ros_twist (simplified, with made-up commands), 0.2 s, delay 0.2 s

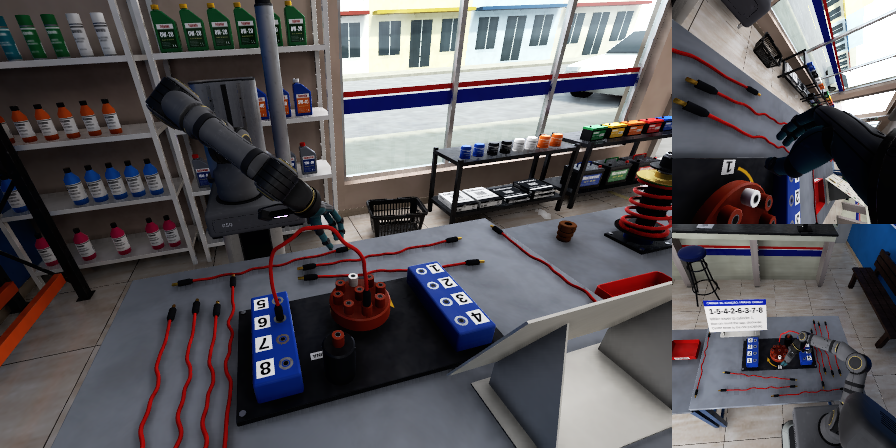R 441 212 148, 21 28 -94, -78 62 1, 28, tips 12 19 104, 17 59 105, 4 60 105. Base. Camera 1049 84 531, -85 19 -48, 25 97 -5

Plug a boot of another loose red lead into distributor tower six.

twist: {linear: {x: -0.076, y: -0.019, z: -0.113}, angular: {x: -0.52, y: 0.26, z: 0.65}}
gripper: {position: 0.028}
thumb: {thumb_x: 0.000, thumb_y: 0.000, thumb_z: 0.000}
index: {index_x: 0.000, index_y: 0.000, index_z: 0.000}
middle: {middle_x: 0.000, middle_y: 0.000, middle_z: 0.000}
cmd_vel: {linear: {x: 0.000, y: 0.000}, angular: {z: 0.00}}
